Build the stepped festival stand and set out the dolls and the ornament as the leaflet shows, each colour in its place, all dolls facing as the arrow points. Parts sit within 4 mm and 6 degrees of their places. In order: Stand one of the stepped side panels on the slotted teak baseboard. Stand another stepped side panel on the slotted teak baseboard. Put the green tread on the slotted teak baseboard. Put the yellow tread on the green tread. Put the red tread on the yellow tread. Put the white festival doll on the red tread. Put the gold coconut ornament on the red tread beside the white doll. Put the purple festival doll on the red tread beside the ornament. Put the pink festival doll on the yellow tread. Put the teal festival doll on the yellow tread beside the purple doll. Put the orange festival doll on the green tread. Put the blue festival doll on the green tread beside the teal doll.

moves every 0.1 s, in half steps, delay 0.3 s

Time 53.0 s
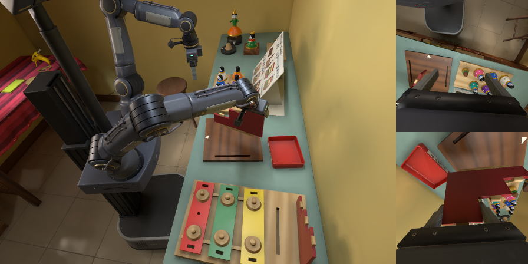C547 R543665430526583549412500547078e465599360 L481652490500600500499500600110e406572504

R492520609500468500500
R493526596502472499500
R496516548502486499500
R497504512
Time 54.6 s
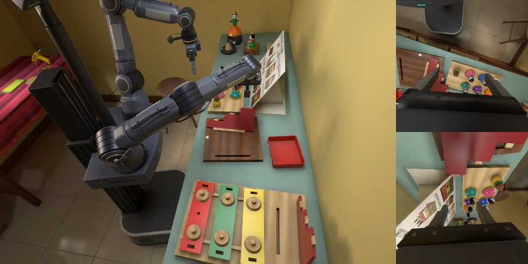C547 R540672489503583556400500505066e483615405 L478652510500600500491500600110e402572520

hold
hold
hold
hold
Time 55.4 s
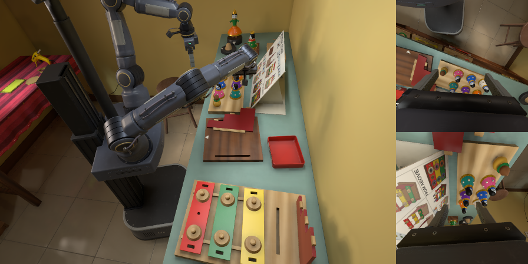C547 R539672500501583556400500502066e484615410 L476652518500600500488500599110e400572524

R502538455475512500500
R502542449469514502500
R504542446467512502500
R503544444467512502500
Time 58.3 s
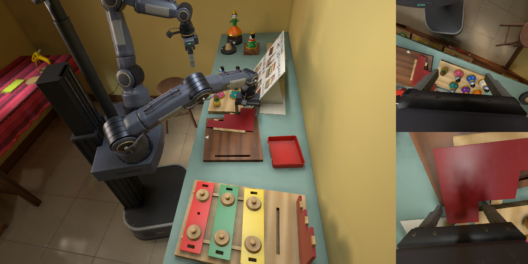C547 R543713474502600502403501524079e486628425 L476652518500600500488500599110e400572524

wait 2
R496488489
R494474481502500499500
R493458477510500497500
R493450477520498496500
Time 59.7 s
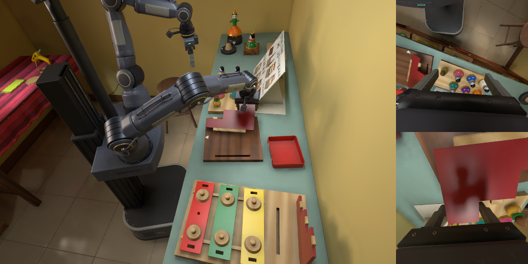C547 R542697469510592538402502521077e484611395 L476652518500600500488500599110e400572524

R497464499536496495500
R496466501536494495500
R497470499538494494500
R497472497539496496500
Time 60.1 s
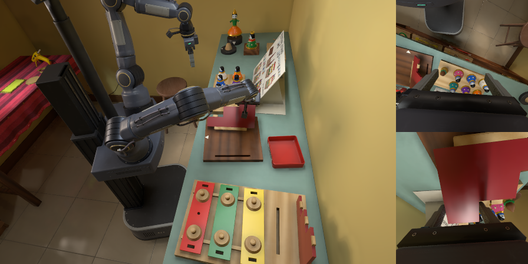C547 R542689469512577563402501518077e484615379 L476652518500600500488500599110e400572524

R497472497539496496500
R497474497538496494500
R497476497539496496500
R497476497537494497500
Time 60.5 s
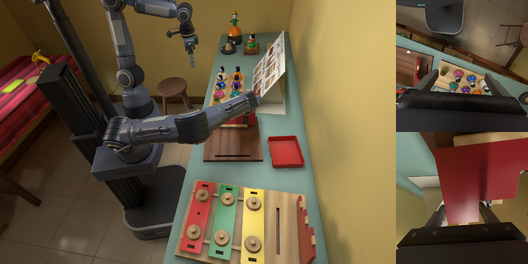C547 R542683469512556582401500514077e484628364 L476652518500600500488500599110e400572524

R497474497537494497500
R496474495539496496500
R496480495539496496500
R496488495535496497500
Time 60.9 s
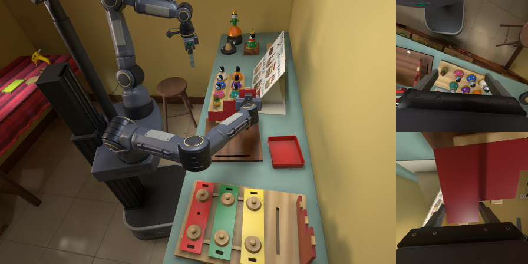C547 R541678468510531595401500511077e484647355 L476652518500600500488500599110e400572524

R497506497525498498500
R497522497513500500500
R496518499
R498506501
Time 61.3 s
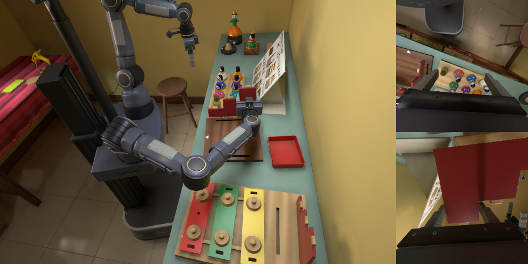C547 R541675467508505600400500508077e481666353 L476652518500600500488500599110e400572524

R498500501500498500500
hold
hold
hold
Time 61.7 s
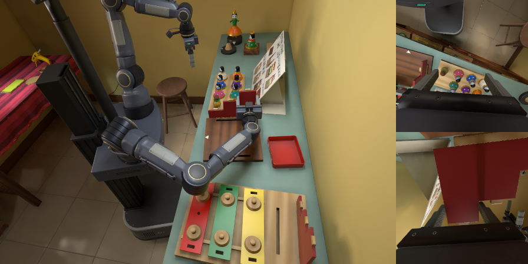C547 R541678467508501600400500508077e481669354 L476652518500600500488500599110e400572524

R498500501
R498502501500502500500
R497506499
R497508499
R497508499501500502500
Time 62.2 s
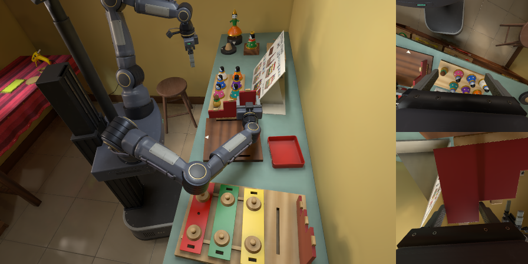C547 R541679467508501600400500508077e481670354 L476652518500600500488500599110e400572524

R498508501
R498510501
R498510501
R498510501
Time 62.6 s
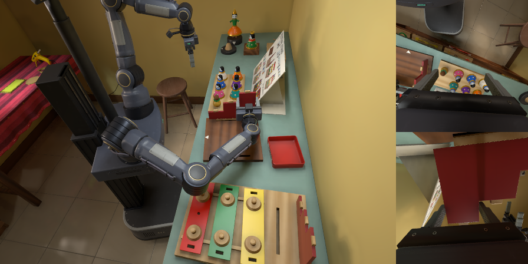C547 R541681467508501600400500508077e481671354 L476652518500600500488500599110e400572524

R498508501
R498508501
R498506501
hold
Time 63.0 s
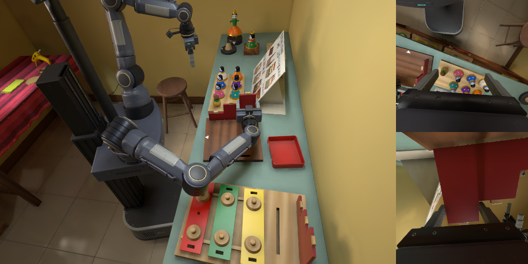C547 R541684467508501600400500508077e480673354 L476652518500600500488500599110e400572524

hold
R496500501502500499517
hold
hold
hold
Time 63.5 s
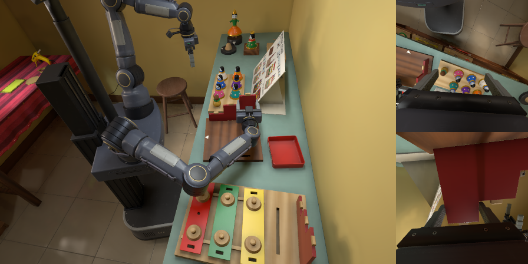C547 R541685467508501600400499508077e480673355 L476652518500600500488500599110e400572524

hold
R499498498
R498498492
R495498470
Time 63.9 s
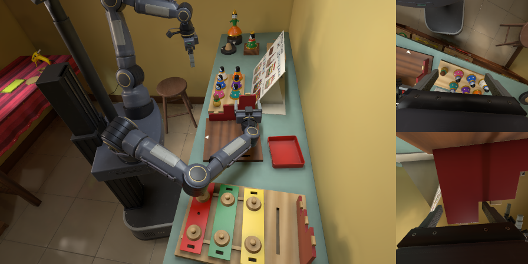C547 R541685467508501600400500508094e480674355 L476652518500600500488500599110e400572524

R494494449498502501500e478496465
R497482434496506501500
R500468429494512502504
R506450429489522506500
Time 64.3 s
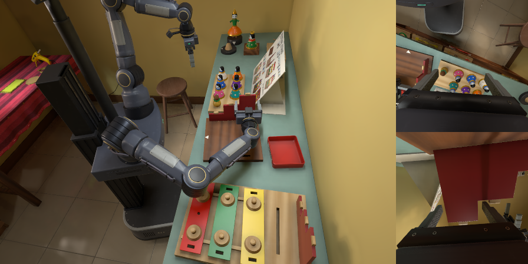C547 R540685461509501600400499509094e478673350 L476652518500600500488500599110e400572524

R513438429486530509500
R513442429484532509500
R513454422485532511500
R513470410485534511500
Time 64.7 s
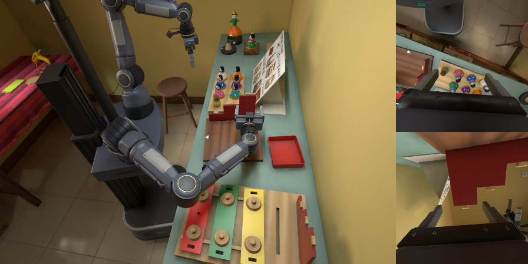C547 R542676448521508597402497521098e470660337 L476652518500600500488500599110e400572524

R512484401487532511500
R512494393487532513500
R510498389485532513500
R508498388485532513500
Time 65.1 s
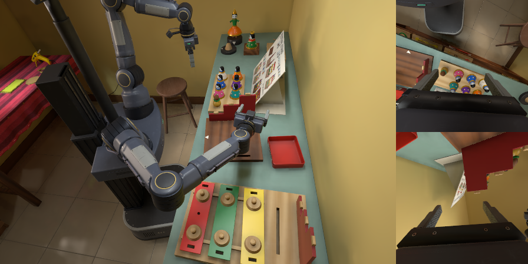C547 R545668429543521588411493546098e458641328 L476652518500600500488500599110e401572524

R508498390487534513500
R508498390488534514500
R509496392488532514500
R508494390488532514500
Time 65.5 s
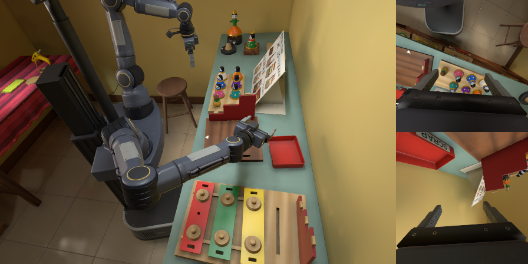C547 R548668405560535572426491567098e445624325 L476652518500600500488500599110e401572524

R507494391490532514500
R506496389490532516500
R505498387488534516500
R505496385488534516500
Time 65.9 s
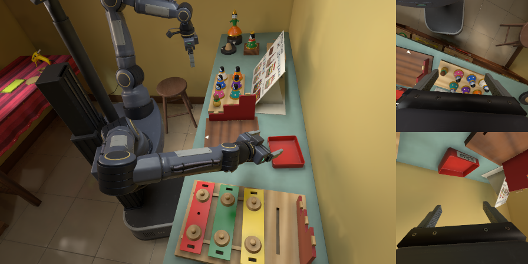C547 R550667378572549549448490585098e438610329 L476652518500600500488500599110e401572524

R503496387491532518500
R503498387494532519500
R503498387492534520500
R502498390492532520500
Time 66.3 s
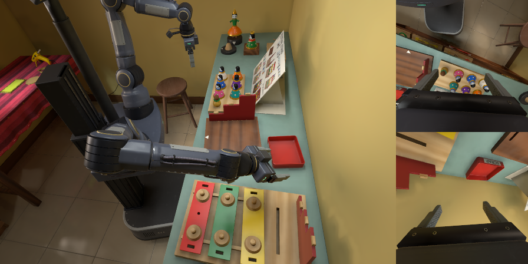C547 R551667356575559530469492595098e436599337 L476652518500600500488500599110e401572524

R502496390492532520500
R500500391494532519500
R502500390494532519500
R505504398495528518500
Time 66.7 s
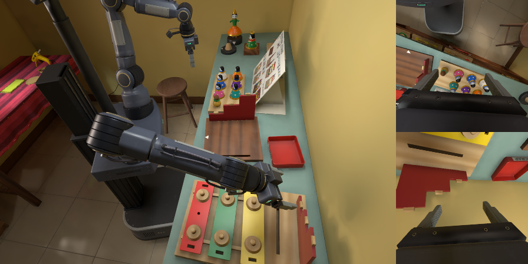C547 R553667331570571508494494600098e442595343 L476652518500600500488500599110e401572524

R510512413497524518500
R514522441497516511500
R516526472497508505500
R507514489
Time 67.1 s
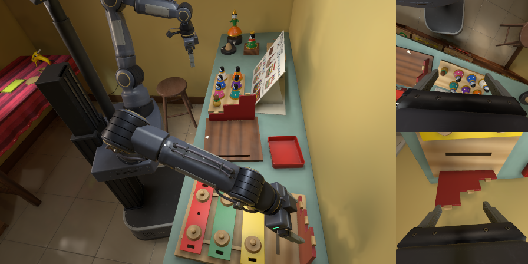C547 R554668308559580491517498599098e452601344 L476652518500600500488500599110e401572524

hold
hold
R499498503
R503502501
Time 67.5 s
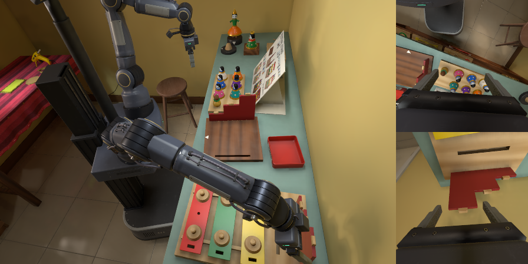C547 R557672301555582487522500597098e456605344 L476652518500600500488500599110e400572524

R509514501
R516526499
R526538496
R530542495
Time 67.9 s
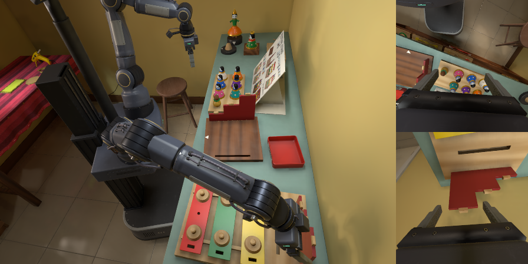C547 R557673301555582487522500597098e457607344 L476652518500600500488500599110e401572524

R524538496
R514522498
R506508500
hold
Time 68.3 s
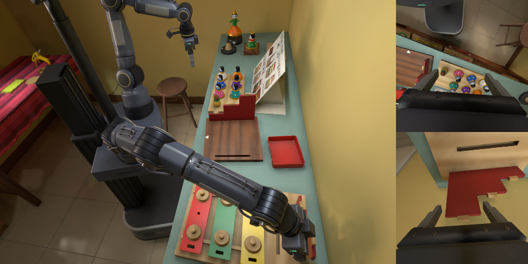C547 R564682300555583488522500598098e464615343 L476652518500600500488500599110e401572524

hold
R496498501500500500468
hold
hold
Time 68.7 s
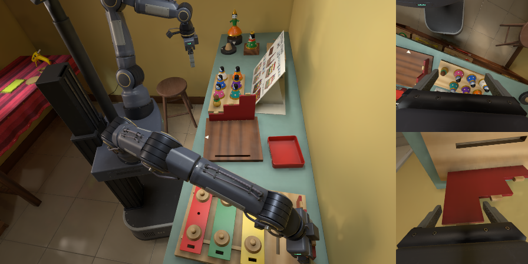C547 R565684300555582487522500598098e465617343 L476652518500600500488500599110e400572524

hold
hold
hold
hold
hold
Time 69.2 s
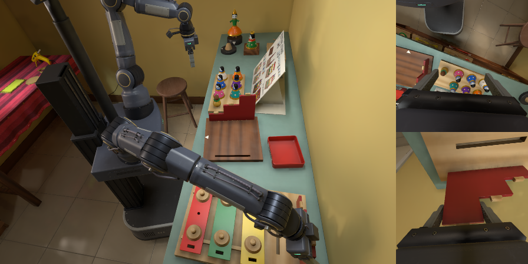C547 R565684300555582487522500598078e465617343 L476652518500600500488500599110e400572524

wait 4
R499496503
hold
hold
R499476503
R497454505500498500500
R492436520500490500500
R486432540500480500500
R480436561500470500500
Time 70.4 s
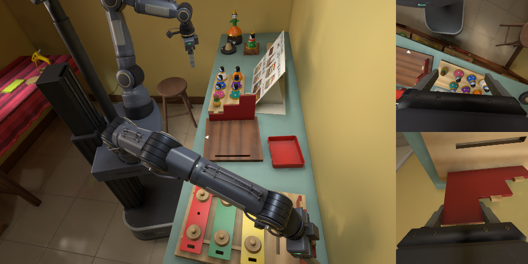C547 R565679300555583488522500598078e464615343 L476652518500600500488500599110e400572524

R477446577502464499500
R477458585502462499500
R477464592502460499500
R479470597502460499500
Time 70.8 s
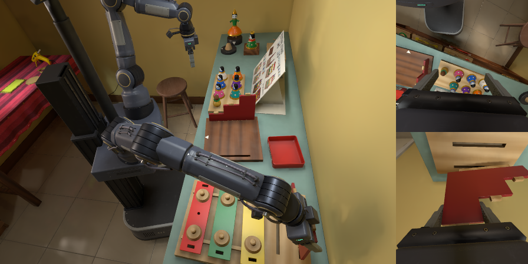C547 R562668310556583497505501600078e457606344 L476652518500600500488500599110e400572524

R480476599500460500500
R480484605500460500500
R478490606502460499500
R477492604502460499500
